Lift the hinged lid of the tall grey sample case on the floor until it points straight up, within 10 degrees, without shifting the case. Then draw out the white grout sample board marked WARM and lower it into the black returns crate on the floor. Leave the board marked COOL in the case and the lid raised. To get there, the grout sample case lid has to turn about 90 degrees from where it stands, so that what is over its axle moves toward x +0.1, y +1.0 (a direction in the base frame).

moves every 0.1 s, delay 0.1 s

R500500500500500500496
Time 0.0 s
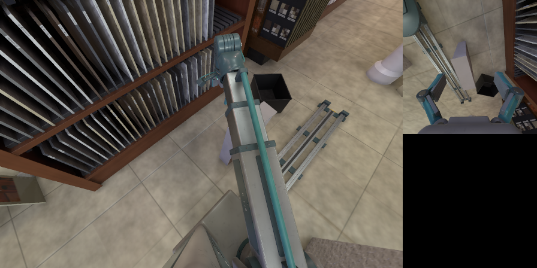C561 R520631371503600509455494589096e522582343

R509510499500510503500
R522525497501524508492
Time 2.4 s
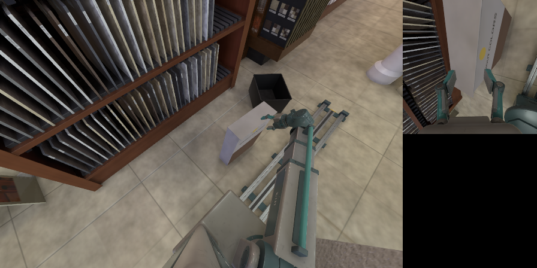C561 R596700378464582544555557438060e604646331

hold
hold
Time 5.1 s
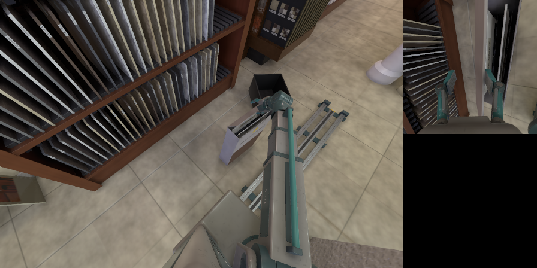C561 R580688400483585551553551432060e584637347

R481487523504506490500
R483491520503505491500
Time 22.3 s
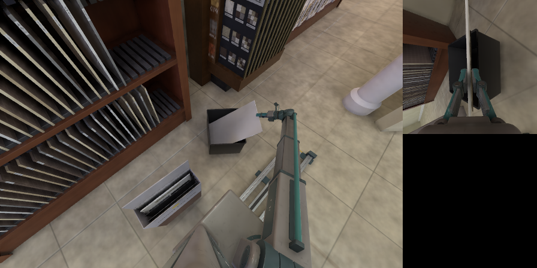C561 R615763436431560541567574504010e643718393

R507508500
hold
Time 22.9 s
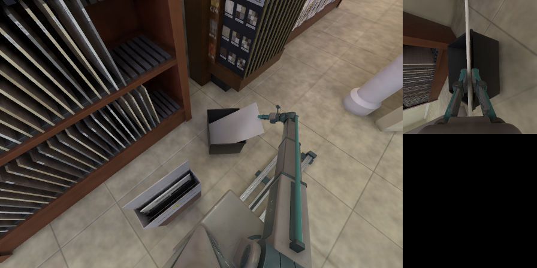C561 R619768436429557541563577504010e648724393

hold
hold
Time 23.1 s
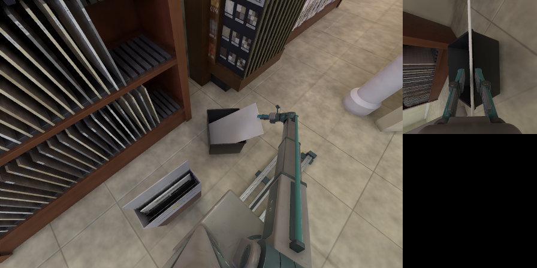C561 R619768436429557541563577504028e648724394

hold
R502498499500500499515
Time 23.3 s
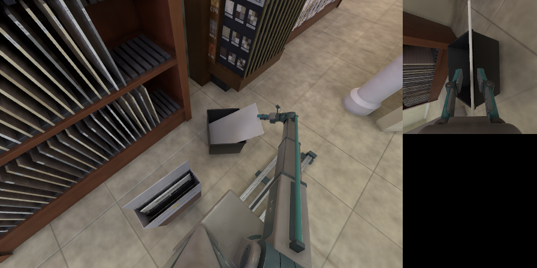C561 R619768436429557541563577504032e648724393

R512489493499500499500
R521476488498500497539
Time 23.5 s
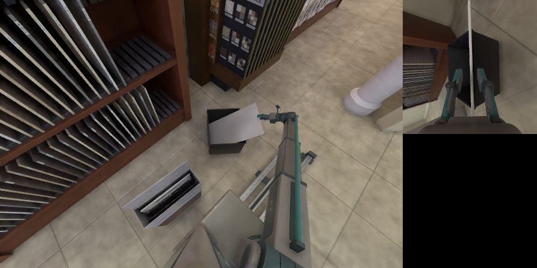C561 R619768436429557541564577504033e648724393

R523459486496500493500
R519447489493500487540
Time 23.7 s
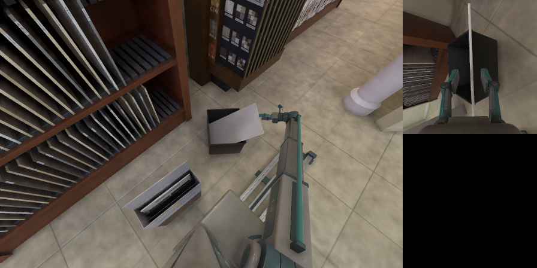C561 R623763434430559541565576503054e651721392

R514438492490500483536
R511438494489500482500
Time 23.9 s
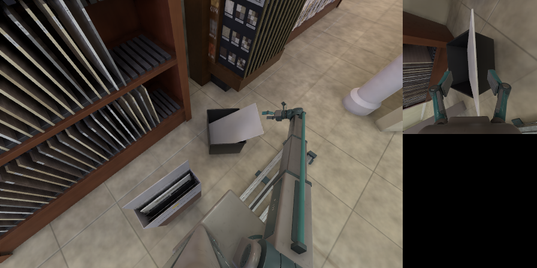C561 R626754432435565538571571500081e652711391

R507455496492500486500
R503476498
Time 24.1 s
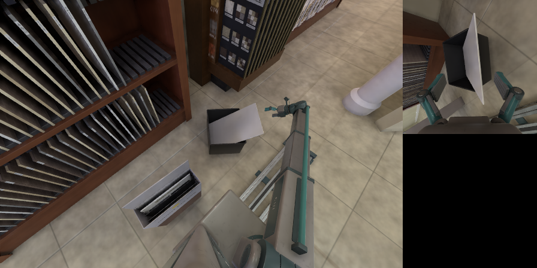C561 R628744431442574533578563495096e650696391

hold
hold
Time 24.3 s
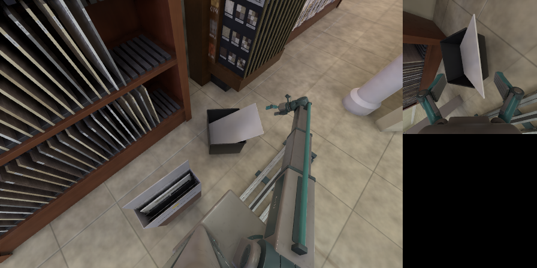C561 R628740431445577532580559494096e648688392

hold
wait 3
R500501501
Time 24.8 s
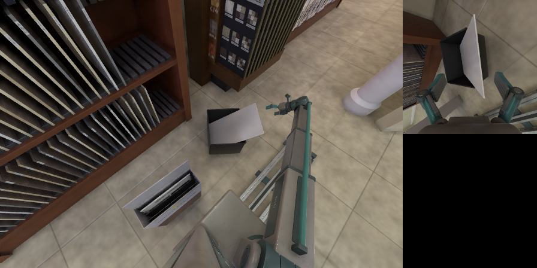C561 R628740431445578532580559494096e648688392

hold
hold
hold
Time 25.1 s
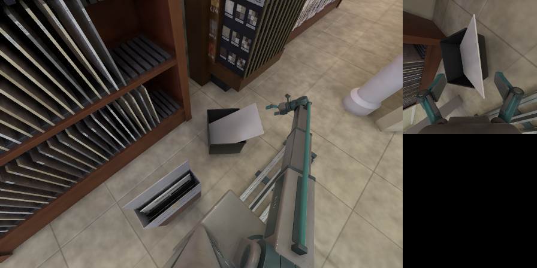C561 R628740431445577532580559494096e648688392

hold
hold
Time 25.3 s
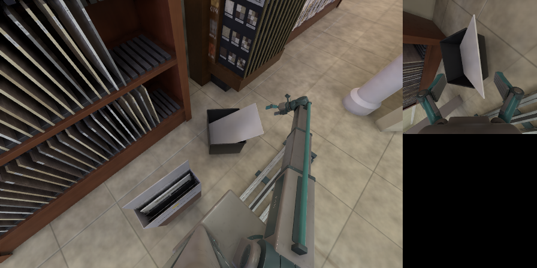C561 R628740431445577532580559494096e648688392

hold
hold
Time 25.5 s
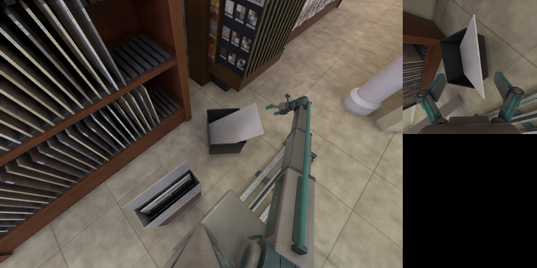C561 R628740431445577532580559494096e648688392

hold
hold
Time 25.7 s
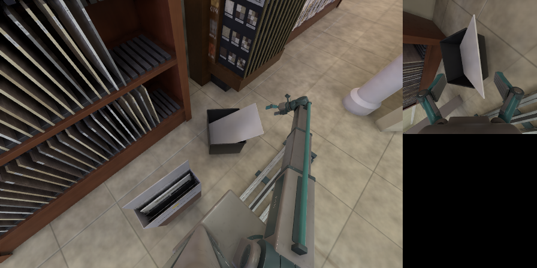C561 R628740431445577532580559494096e648688392

hold
hold
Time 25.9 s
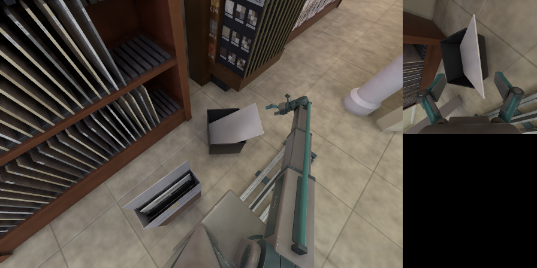C561 R628740431445577532580559494096e648688392

done
